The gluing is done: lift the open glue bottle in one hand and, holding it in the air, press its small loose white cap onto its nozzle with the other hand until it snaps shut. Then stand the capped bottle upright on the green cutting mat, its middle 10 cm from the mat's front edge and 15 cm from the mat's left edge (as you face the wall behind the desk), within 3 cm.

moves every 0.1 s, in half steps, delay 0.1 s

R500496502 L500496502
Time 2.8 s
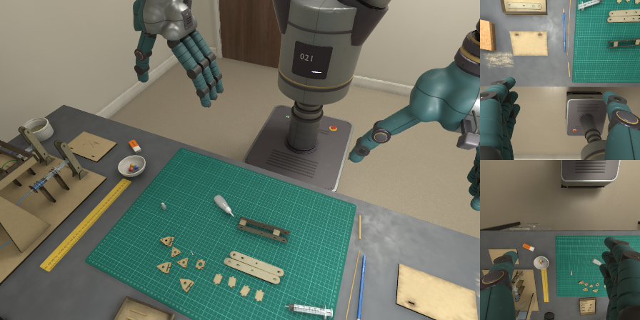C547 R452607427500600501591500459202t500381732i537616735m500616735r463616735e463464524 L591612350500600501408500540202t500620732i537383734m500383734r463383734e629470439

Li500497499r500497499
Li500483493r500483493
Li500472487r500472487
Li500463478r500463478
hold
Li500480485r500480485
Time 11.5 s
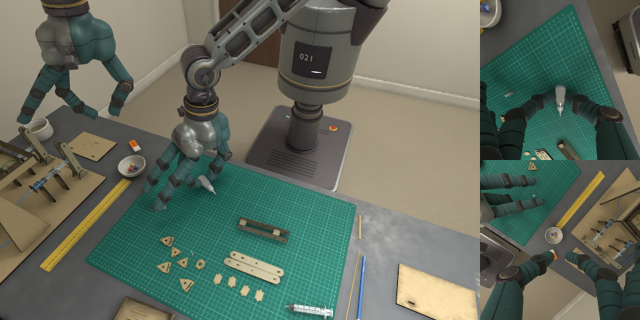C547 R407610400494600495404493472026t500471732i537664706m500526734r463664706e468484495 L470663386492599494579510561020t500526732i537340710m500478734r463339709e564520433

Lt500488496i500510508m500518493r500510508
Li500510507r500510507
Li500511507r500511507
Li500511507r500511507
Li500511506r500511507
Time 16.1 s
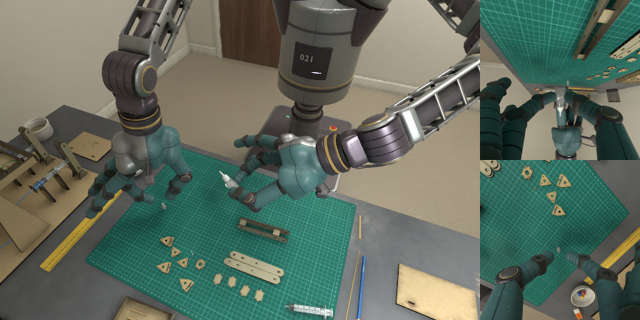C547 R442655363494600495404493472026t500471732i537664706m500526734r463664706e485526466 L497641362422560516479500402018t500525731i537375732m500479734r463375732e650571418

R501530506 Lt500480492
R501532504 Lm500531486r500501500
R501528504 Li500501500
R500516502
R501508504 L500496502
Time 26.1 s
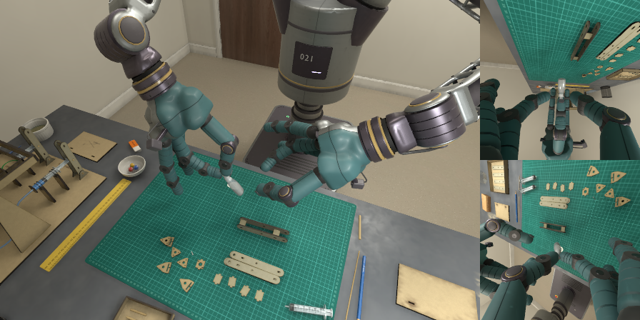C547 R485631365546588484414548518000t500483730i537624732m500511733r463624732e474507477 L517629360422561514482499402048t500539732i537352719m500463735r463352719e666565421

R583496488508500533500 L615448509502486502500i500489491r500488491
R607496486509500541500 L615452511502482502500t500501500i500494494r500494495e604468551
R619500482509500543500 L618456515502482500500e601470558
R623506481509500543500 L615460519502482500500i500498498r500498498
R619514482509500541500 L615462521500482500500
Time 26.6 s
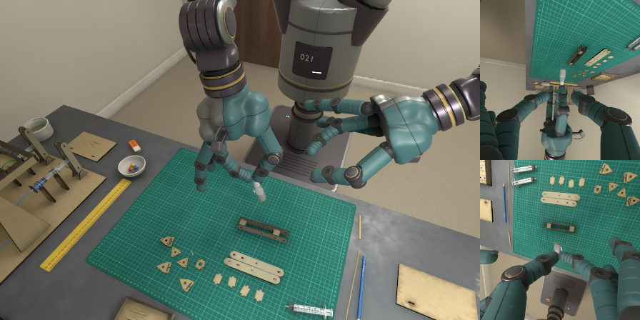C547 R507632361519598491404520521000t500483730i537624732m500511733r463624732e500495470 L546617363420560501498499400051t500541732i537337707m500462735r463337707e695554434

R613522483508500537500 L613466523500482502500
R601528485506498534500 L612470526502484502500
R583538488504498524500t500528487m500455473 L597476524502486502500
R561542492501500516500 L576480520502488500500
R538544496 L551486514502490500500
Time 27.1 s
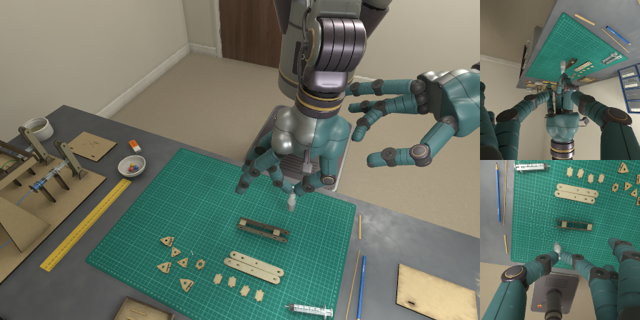C547 R532639358492600498403492522000t500483730i537624732m500511733r463624732e536501461 L574611368421560488515499401051t500541732i537336706m500462735r463336706e719543455

R522538498 L530488509
R508526501498498498500 L513494506500500500500
R502516502
R497506505 L496498503
hold
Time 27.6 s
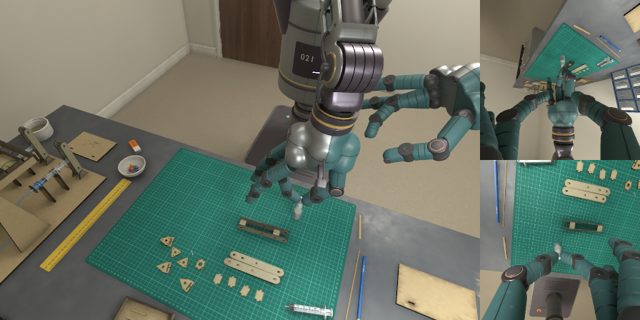C547 R536647356489599497403490521000t500483730i537624732m500511733r463624732e543508458 L580610369421560485519500402051t500541732i537336706m500462735r463336706e724540463

R497502505
hold
R499502504 L498496502
hold
Rt500514494m500476488
Rt500501500m500499500
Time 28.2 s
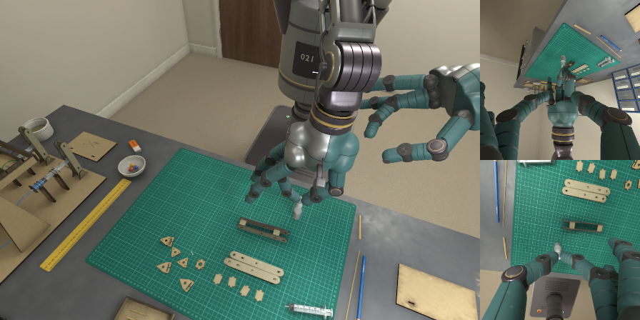C547 R536647357490599497403491521001t500483730i537624732m500511733r463624732e542507459 L580610369421560485518500402051t500541732i537336706m500462735r463336706e724540462

Rt500499500m500501500 L498496502
Rt500498500m500501500
Rt500498500m500501500
Rt500497499m500501499
R498496502t500491500i500516492m500510500r500516492
Rt500489501i500522488m500512500r500526486
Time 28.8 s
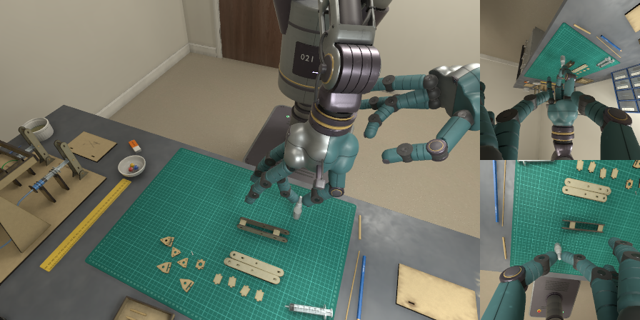C547 R536648357490599497403491521008t500479730i537625732m500515734r463625732e542508459 L580610369421560485518500402051t500541732i537336706m500462735r463336706e724540462

Rt500493501i500522487m500509501r500526485
Rt500499501i500521486m500503501r500520486
R498490502i500518487r500514489
R499478504i500514489r500511491
R499456504r500507494
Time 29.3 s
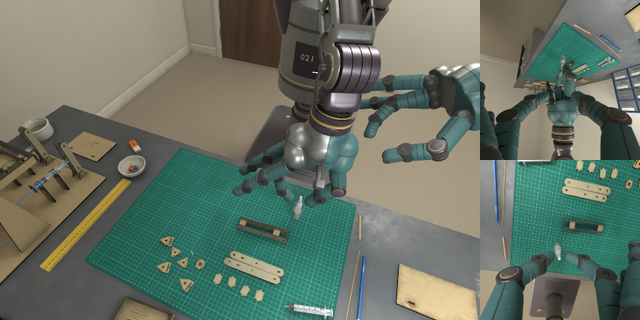C547 R536647357490599497403491521024t500472732i537659712m500525735r463659711e542508459 L580610369421560485518500402051t500541732i537336706m500462735r463336706e724540462

R497430505
R491412506i500502498e488462512
R486408511r500502498e484460515 Le497510496
R483422509r500502498
R486446511
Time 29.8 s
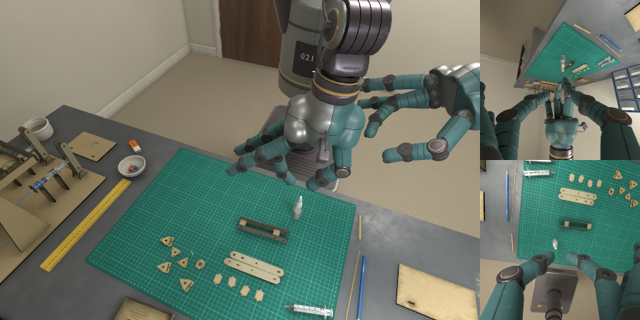C547 R534629357490599496403491521024t500473732i537664707m500525735r463662708e541496463 L580609369421560485518500402051t500541732i537336706m500462735r463336706e724540462

R491470508r500503497
hold
hold
hold
hold
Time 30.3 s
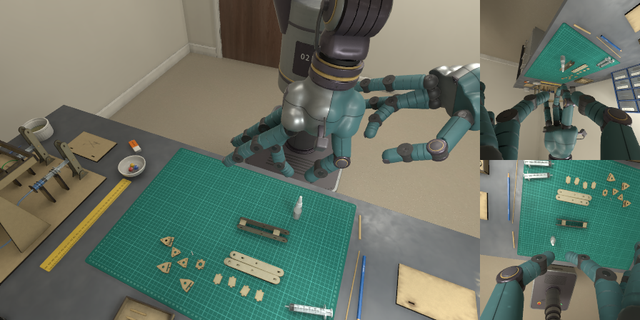C547 R533624358490599497403491521024t500473732i537664707m500525735r463662709e539492464 L580610369421560485518500402051t500541732i537336706m500462735r463336706e724541462

hold
hold
R497496505
hold
hold
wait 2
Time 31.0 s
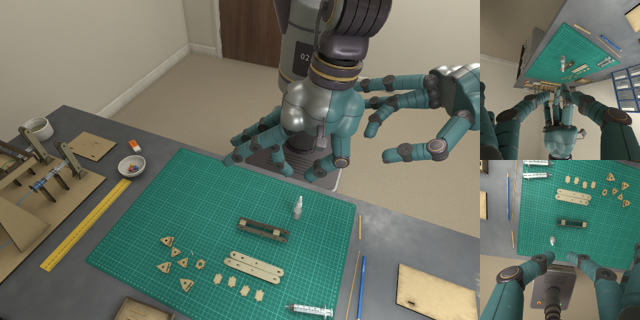C547 R532624358490599497403491521024t500473732i537664707m500525735r463662709e539492464 L580610369421560485518500402051t500541732i537336706m500462735r463336706e724541462

hold
hold
hold
hold
hold
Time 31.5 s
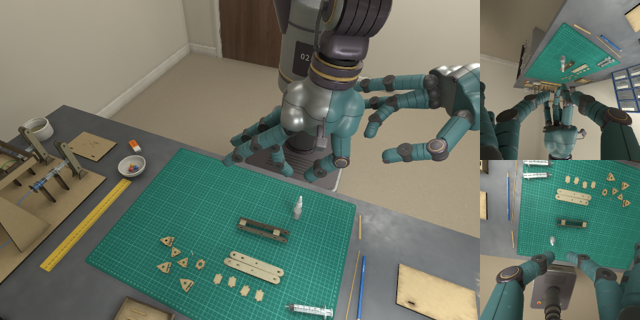C547 R532624358490599497403491521024t500473732i537664707m500525735r463662709e539492464 L580610369421560485518500402051t500541732i537336706m500462735r463336706e724541462

done
